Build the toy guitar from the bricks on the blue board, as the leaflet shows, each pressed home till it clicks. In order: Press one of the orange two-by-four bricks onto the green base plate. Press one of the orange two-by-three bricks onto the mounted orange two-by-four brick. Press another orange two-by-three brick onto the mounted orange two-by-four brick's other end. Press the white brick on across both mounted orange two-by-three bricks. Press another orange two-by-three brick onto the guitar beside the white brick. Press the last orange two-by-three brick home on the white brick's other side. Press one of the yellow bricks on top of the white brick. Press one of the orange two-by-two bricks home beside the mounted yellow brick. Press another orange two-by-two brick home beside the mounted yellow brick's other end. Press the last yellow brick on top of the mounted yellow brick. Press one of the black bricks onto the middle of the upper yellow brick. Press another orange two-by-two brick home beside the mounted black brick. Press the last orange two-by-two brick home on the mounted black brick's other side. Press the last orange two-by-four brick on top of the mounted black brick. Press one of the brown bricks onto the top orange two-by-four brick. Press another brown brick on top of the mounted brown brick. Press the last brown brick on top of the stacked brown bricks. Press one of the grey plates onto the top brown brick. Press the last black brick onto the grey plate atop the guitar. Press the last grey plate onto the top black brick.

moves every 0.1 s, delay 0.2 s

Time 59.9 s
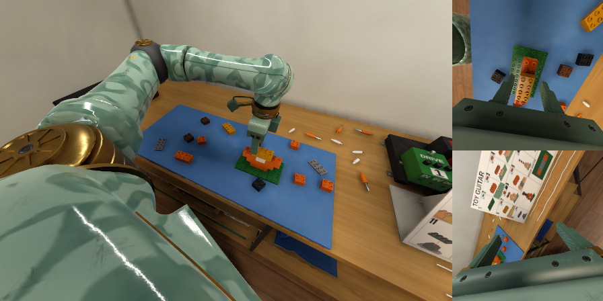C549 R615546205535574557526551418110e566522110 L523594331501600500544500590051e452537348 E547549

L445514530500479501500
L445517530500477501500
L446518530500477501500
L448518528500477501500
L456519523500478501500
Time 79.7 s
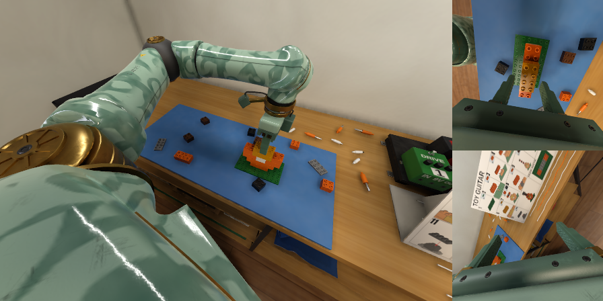C549 R615546205535574557526551418110e566522110 L533589325500600500555500584051e464535348 E547549

L540520469500546499500
L532527467500547499500
L510528472500548499500
L478523483500548499500
L453517495500547499500
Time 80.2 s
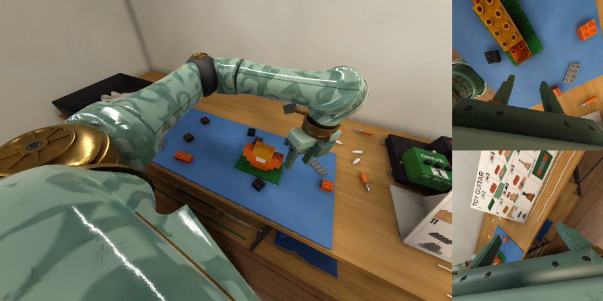C549 R615546205535574557526551418110e566522110 L553595309500600500598500522051e488544341 E547549

L443512501500545499500
L449512502500541500500
L461514502500538500500e462521503
L475513502500528501500e475518500
L488507502500514501500
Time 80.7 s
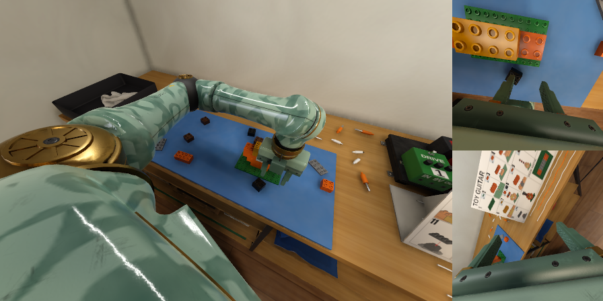C549 R615546205535574557526551418110e566522110 L533604306501600499582499443051e472556345 E547549

hold
hold
hold
L499510499
L500520499501499500500
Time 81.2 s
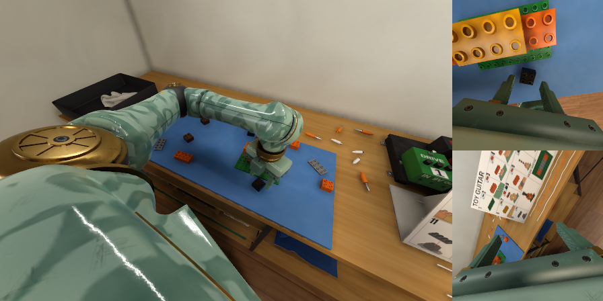C549 R615546205535574557526551418110e566522110 L527607306500600499564499423051e466561345 E547549

L500520499
L500513500
L499506500
L500502500
L500500500
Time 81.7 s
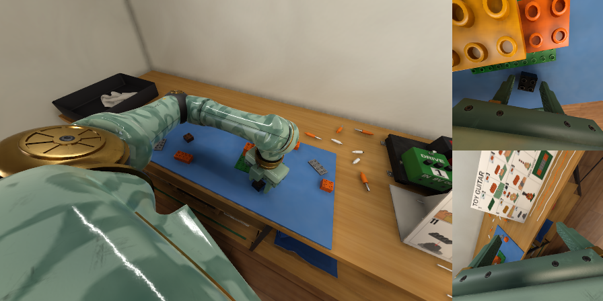C549 R615546205535574557526551418110e566522110 L527615306500600500565500424051e465566344 E547549

hold
L499499500500500500460
L500499500500500500460
L500500500500500500460
L500500499500500500490
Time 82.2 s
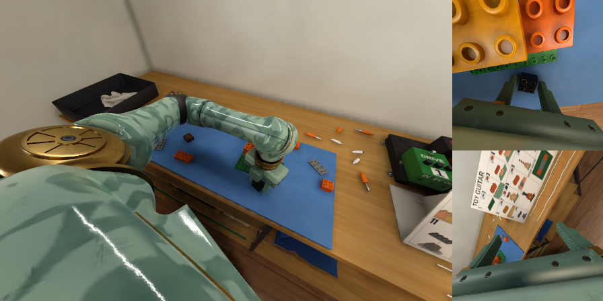C549 R615546205535574557526551418110e566522110 L527615306500600500565500424031e465566344 E547549

L499497499500501500490
L499486500500503500490
L499472502500507500500
L495458507500518500500
L491450513500529500500
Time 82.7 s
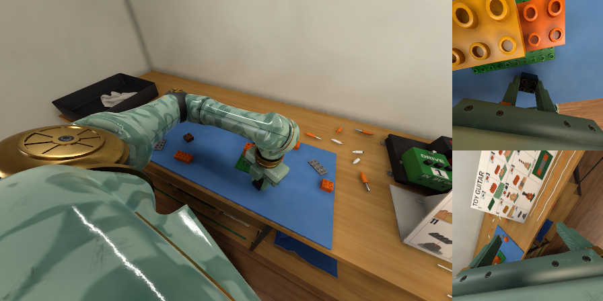C549 R615546205535574557526551418110e566522110 L526611306500600500563500422031e465564344 E547549

L486450521500537501500
L485454527500541501500
L499464533499542501500
L515475535500542501500
L523493528500539500500e516504499
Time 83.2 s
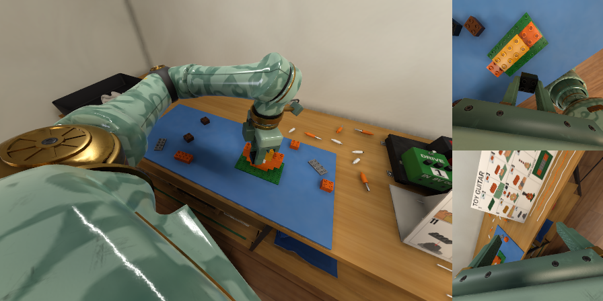C549 R615546205535574557526551418110e566522110 L522587316500600499509499400031e460551348 E547549

L522507518500533500500e515507498
L513509509501520500500e511506498
L505504503e504503499
L501501500500501499500e500501500
L500500500
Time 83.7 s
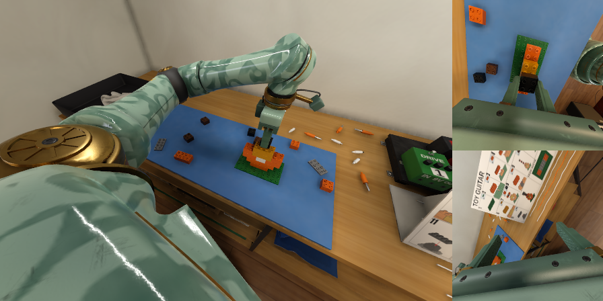C549 R615546205535574557526551418110e566522110 L531586327498600499456499410031e465551347 E547549

hold
L499500500
L499506500
L499511500
L499509499
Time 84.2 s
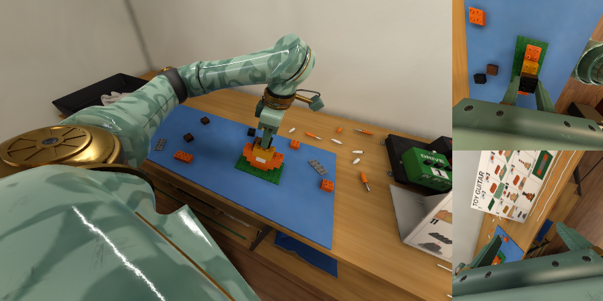C549 R615546205535574557526551418110e566522110 L531586327499600499456499410031e465551347 E547549

L501503498
L501502499
L501502501
L500505501
L500509500
